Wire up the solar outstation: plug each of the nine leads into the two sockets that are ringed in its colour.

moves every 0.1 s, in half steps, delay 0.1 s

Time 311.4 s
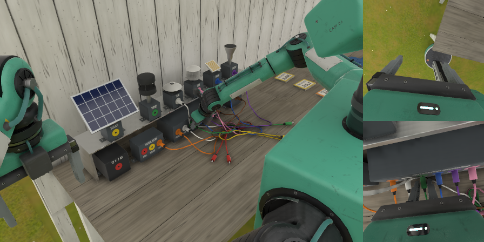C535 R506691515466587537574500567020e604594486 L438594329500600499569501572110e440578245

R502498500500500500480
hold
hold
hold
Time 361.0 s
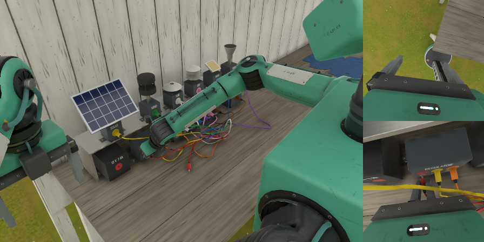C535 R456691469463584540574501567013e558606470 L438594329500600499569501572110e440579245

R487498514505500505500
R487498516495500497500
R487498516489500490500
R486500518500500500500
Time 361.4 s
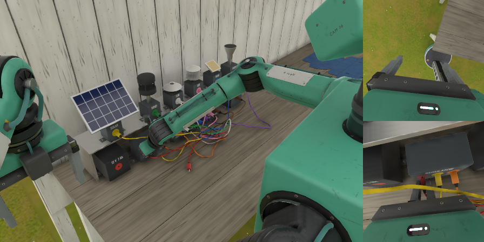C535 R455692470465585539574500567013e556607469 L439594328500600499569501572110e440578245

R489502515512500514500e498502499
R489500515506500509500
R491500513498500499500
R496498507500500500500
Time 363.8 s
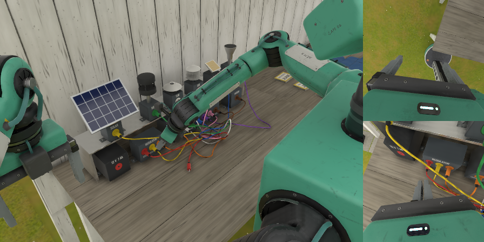C535 R473671457447584512522500598005e583585482 L439594329500600499569501572110e440579245

R569466478500430498500
R573482486499432496500
R573496494499432496500e579538517
R568520507499430496500
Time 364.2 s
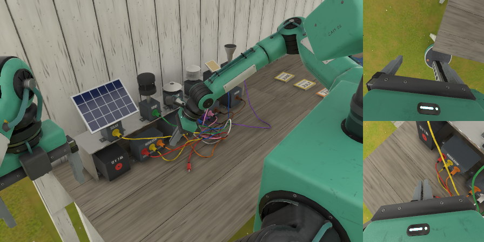C535 R487665453449585486472499596005e599583485 L439594329500600499569501572110e440579245

R560542518500430498500
R543556524500434500500
R527564526502440500500
R516566521501446498500
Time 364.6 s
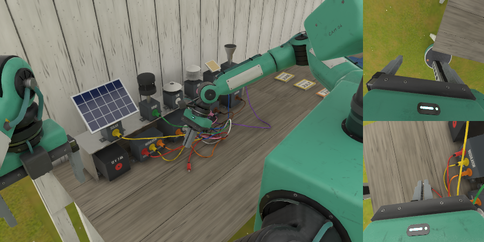C535 R498675457463586464430500572005e605598486 L439594329500600499569501572110e440579245

R509564512502456500500e466542494
R505554505502472500500
R504542499502486500500
R503526497502494500500
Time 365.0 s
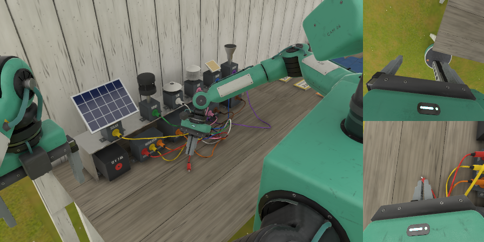C535 R499688460475586456414501551005e599605485 L438594329500600499569501572110e440579245

hold
hold
hold
R501522498500490502528
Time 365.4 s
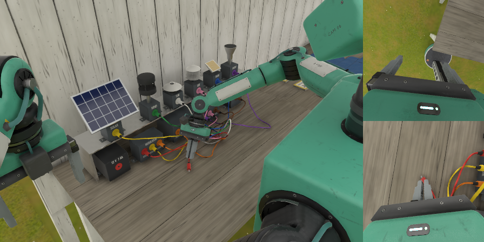C535 R499690460476587456413500549005e599606485 L439594329500600499569501572110e440579245

R503544495500480500500
R501552496500484500500
R500542498e480522493
R501530498
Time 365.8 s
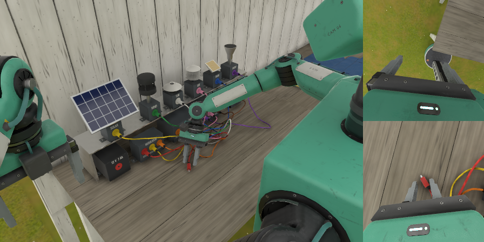C535 R499700459480587454409500540033e594612483 L438594329500600499569501572110e440579245

R504518499
hold
hold
hold
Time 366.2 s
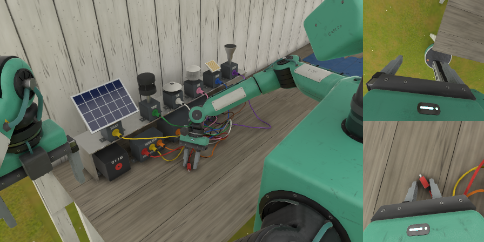C535 R499702459480587454409500541033e594613483 L439594329500600499569501572110e440579245

R502502500500500500467
hold
hold
hold
hold
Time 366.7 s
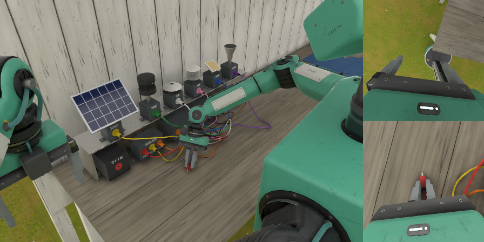C535 R499702459479587455409499541013e594613483 L438594329500600499569501572110e440579245

hold
R506472499500502498500
R507440496500508498500
R505410495498520500500e532448512
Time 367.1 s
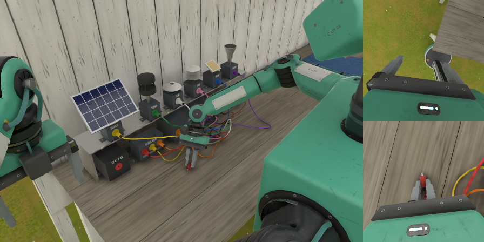C535 R499696459479587455410500543013e596610484 L438594329500600499569501572110e440579245

R508396490498532500500e540438512
R507380488498546500500e548426510
R499378480499554502500e545424507 Le499498502
R469398467499562502500e508428500
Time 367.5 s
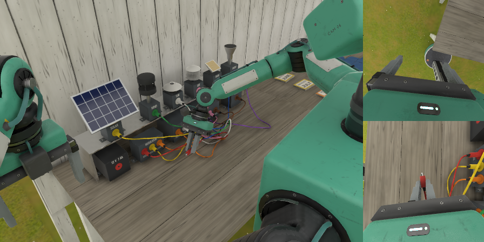C535 R500673456465586463427500569013e606594486 L439594329500600499569501572110e440578245

R437430454498566500500e455432493
R411460450498564500500
R405484452498562500500
R405498452500562502500e391490476
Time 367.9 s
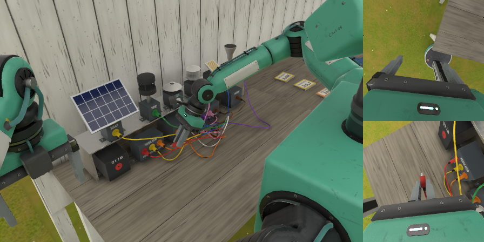C535 R483663446452586482465500594013e592581483 L438594329500600499569501572110e440579245

R405498452500564502500e387514471
R403500450499568502500
R399498451499570504500
R397510454501570504500
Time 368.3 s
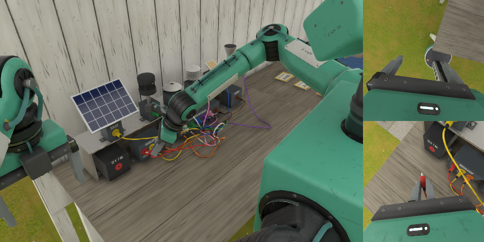C535 R462663436448585506512500599013e567584476 L439594329500600499569501572110e440579245

R401530459501570504500e364540419
R422562477500566502500e382554419
R452590500500560502500e415572433 Le497504503
R478600518500550502500e446576450
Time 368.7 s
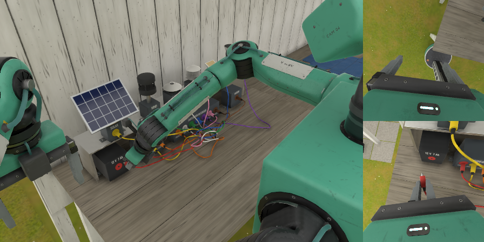C535 R445675431455584530555500583013e544595460 L438594329500600499569501572110e440579246

R490592525500542502500
R490572525500530502500
R486552524502518500500
R485530522500510500500
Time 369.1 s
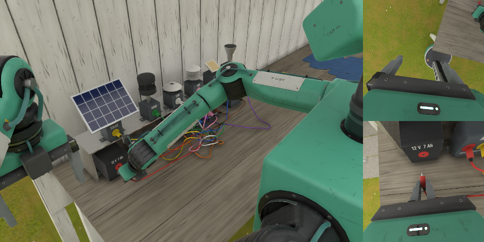C535 R441691436462584540573500569013e538607453 L439594329500600499569501572110e440579246

R490512517
R495500514
R500498506
R500498502
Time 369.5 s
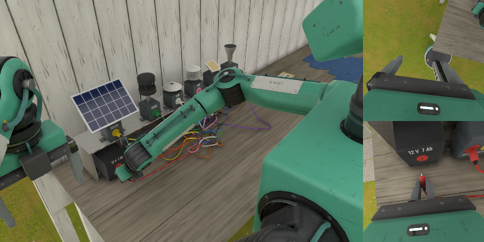C535 R439693439463584540574500568013e537609452 L439594329500600499569501572110e440579246

hold
hold
hold
R503496503
R496492517
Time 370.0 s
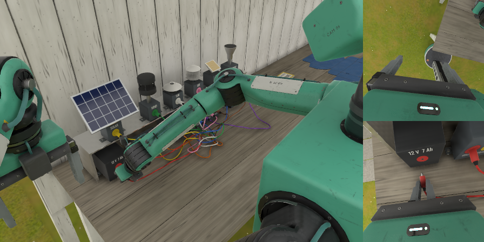C535 R439693439463584540574500568013e537609452 L438594329500600499569501572110e440579246

R489486532500502498500e497494497
R486490533e492496492
R486494524500500500500
R487498516
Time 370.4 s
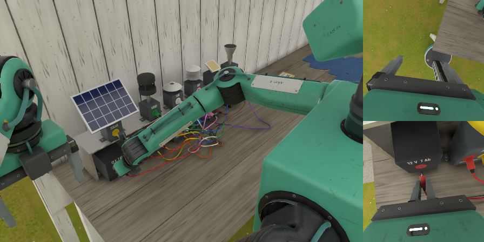C535 R436692445464584540574500567013e537608452 L438594329500600499569501572110e440579246

R490496511500500502500
R490498511503500503500
R489498513505500505500
R489498513497500497500
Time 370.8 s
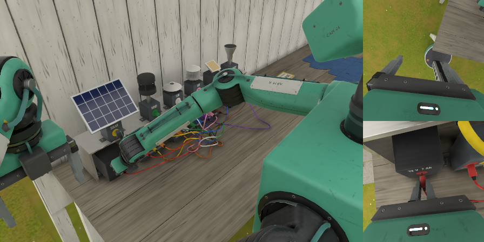C535 R434692447463583541574500567013e536609450 L439594329500600499569501572110e440579246

R489496513489500490500
R489498515498500500500
R491502513512500514500
R491502513508500508500e499498494
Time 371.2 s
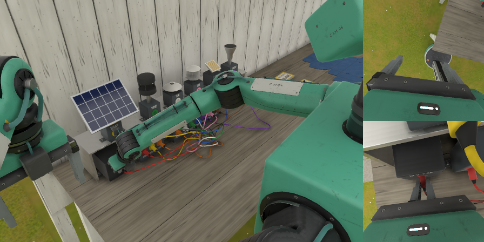C535 R433691448465585540574499567013e535610450 L439594329500600499569501572110e440579246

R493498512498498499500e494496493
R497498505498498500500
R504498499506500509500
R505498497
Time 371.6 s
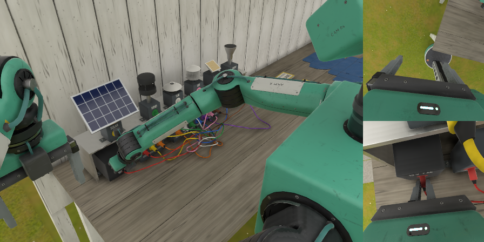C535 R433691448464584540574500567013e535609450 L438594329500600499569501572110e440579246

hold
hold
hold
R503498497500500502511
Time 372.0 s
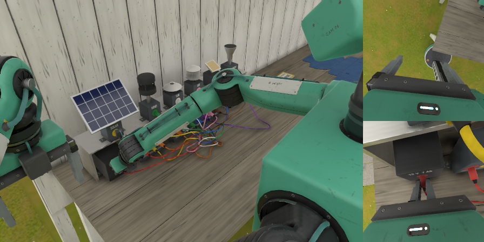C535 R433692448462583542574500567013e535608450 L438594329500600499569501572110e440579246

hold
hold
hold
R506494499
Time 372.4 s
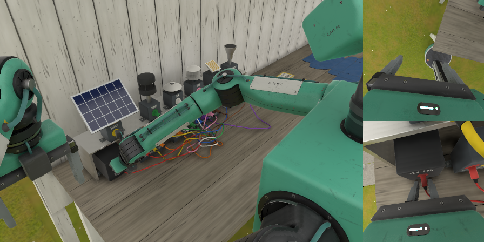C535 R433691448462582542574500567024e536608450 L438594329500600499569501572110e440579246

R519476485
R533452469
R548432453e514448523
R557420442e511440520
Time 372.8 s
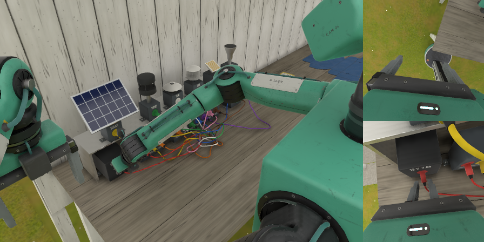C535 R437685443462582542574501567024e538602454 L438594329500600499569501572110e440579246

R564410434e516438521
R567408431e517440516
R565410432e513438509
R559420440
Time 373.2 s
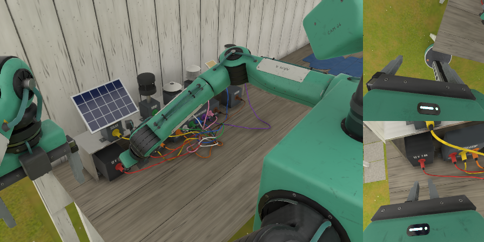C535 R450667429461582542574501567024e542588458 L439594329500600499569501572110e440579246

R549432450
R540446461
R523468478
R510488491
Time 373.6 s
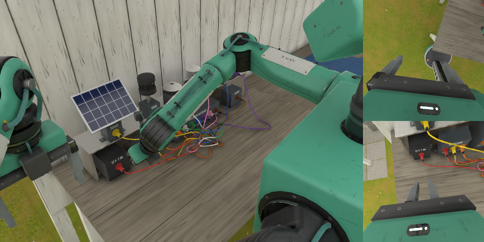C535 R459654419461582542574501567024e544581459 L439594329500600499569501572110e440579246

hold
hold
R528504513
R557508531e539496533
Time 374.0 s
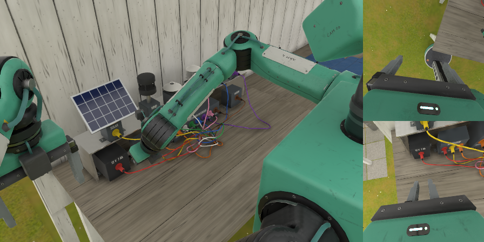C535 R460654419462582542574500567024e545581460 L438594329500600499569501572110e440579246

R574508557500500498500e565492552
R576506578e578492556
R578506594e594498561
R578506602498500499500e608502561
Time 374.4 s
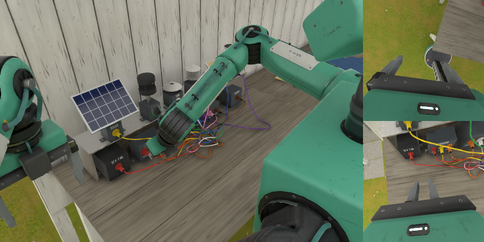C535 R475656432462583542574500567024e562580472 L439594329500600499569501572110e440579246

R581504607e617498555
R580504610e619498546
R580504612500500498500e623500539
R580504612e621504529
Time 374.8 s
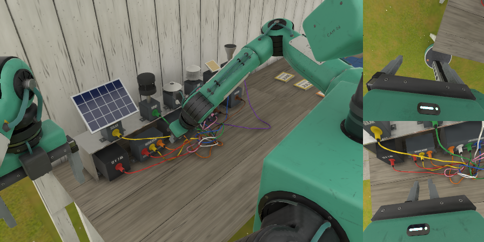C535 R491657455463583541574500567024e588579482 L438594329500600499569501572110e440579246

R578502610498500499500e621504521
R578502612e612508511
R576502611500502498500e609508505
R576504611500502498500e601510499
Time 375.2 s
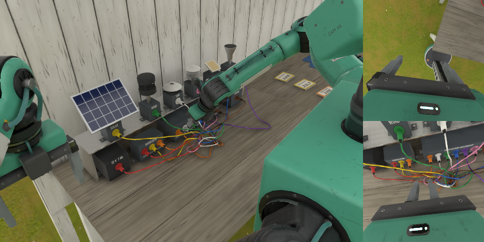C535 R507658479463584539574500568024e613581485 L439594329500600499569501572110e440579245

R576502611498500499500e597510494
R578504612e588510490
R578502610500500498500
R576502611500500498500
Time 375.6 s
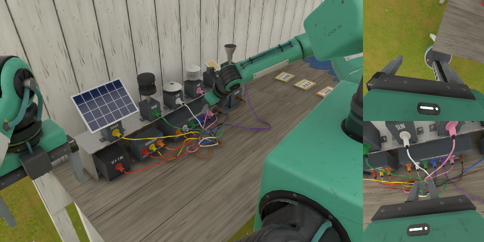C535 R523659503464585538574501567024e633583483 L439594329500600499569501572110e440579245

R576502613
R574506611500500498500e542506487
R562528606
R545554594500500498500
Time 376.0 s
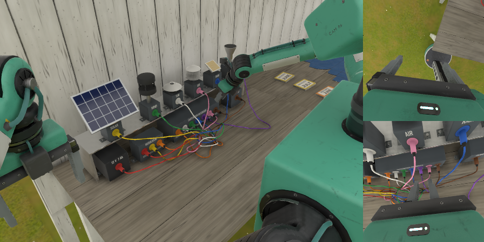C535 R539661527465586537574500568024e643586481 L439594329500600499569501572110e440580246

R517582566
R492598541
R479592524500500500500e435524519
R478576518e436524516
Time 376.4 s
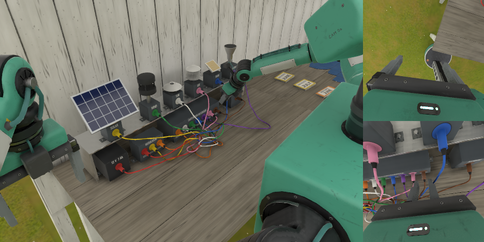C535 R541678540466586537574500568024e634591484 L439594329500600499569501572110e440579246

R481558513
R486546510
R491522504
hold
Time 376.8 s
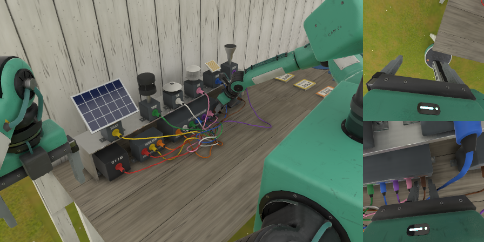C535 R537689544466587537574500568024e627595485 L439594329500600499569501572110e440579246

hold
hold
hold
hold
